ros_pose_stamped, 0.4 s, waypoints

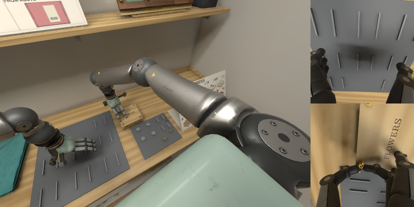R 674 -93 62, 1 -2 -100, -99 -10 -1, 7, tips 0 -15 130, 23 82 143, 0 9 131, -23 82 143. L 491 185 106, 0 1 -100, 12 99 1, 126, tips 0 92 134, 23 -90 136, 0 -90 136, -23 -90 137. Base. Head -34 49. Camera 121 -43 697, 54 -37 -75, -56 -83 0
right_pose: {position: {x: 0.6735, y: -0.0930, z: 0.0620}, orientation: {x: 0.743, y: -0.670, z: 0.011, w: 0.001}}
right_gripper: {position: 0.0071}
right_thumb: {thumb_x: 0.0000, thumb_y: -0.0154, thumb_z: 0.1295}
right_index: {index_x: 0.0230, index_y: 0.0819, index_z: 0.1434}
right_middle: {middle_x: 0.0000, middle_y: 0.0094, middle_z: 0.1310}
right_ring: {ring_x: -0.0230, ring_y: 0.0821, ring_z: 0.1432}
left_pose: {position: {x: 0.4908, y: 0.1851, z: 0.1058}, orientation: {x: -0.058, y: -0.998, z: -0.003, w: 0.001}}
left_gripper: {position: 0.1261}
left_thumb: {thumb_x: 0.0000, thumb_y: 0.0916, thumb_z: 0.1341}
left_index: {index_x: 0.0230, index_y: -0.0899, index_z: 0.1365}
left_middle: {middle_x: 0.0000, middle_y: -0.0897, middle_z: 0.1364}
left_ring: {ring_x: -0.0230, ring_y: -0.0903, ring_z: 0.1365}
base: {forward: 0.0000, left: 0.0000, turn_left: 0.000}
head: {pan: -0.593, tilt: 0.850}

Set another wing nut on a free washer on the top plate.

right_pose: {position: {x: 0.6571, y: -0.1005, z: 0.0832}, orientation: {x: 0.740, y: -0.673, z: 0.011, w: 0.002}}
right_gripper: {position: 0.0265}
right_thumb: {thumb_x: 0.0000, thumb_y: -0.0240, thumb_z: 0.1296}
right_index: {index_x: 0.0230, index_y: 0.0958, index_z: 0.1353}
right_middle: {middle_x: 0.0000, middle_y: 0.0201, middle_z: 0.1310}
right_ring: {ring_x: -0.0230, ring_y: 0.0970, ring_z: 0.1332}
left_pose: {position: {x: 0.4907, y: 0.1851, z: 0.1058}, orientation: {x: -0.058, y: -0.998, z: -0.003, w: 0.001}}
left_thumb: {thumb_x: 0.0000, thumb_y: 0.0917, thumb_z: 0.1340}
left_index: {index_x: 0.0230, index_y: -0.0894, index_z: 0.1369}
left_middle: {middle_x: 0.0000, middle_y: -0.0901, middle_z: 0.1366}
left_ring: {ring_x: -0.0230, ring_y: -0.0898, ring_z: 0.1361}
base: {forward: 0.0000, left: 0.0001, turn_left: 0.000}
head: {pan: -0.591, tilt: 0.850}
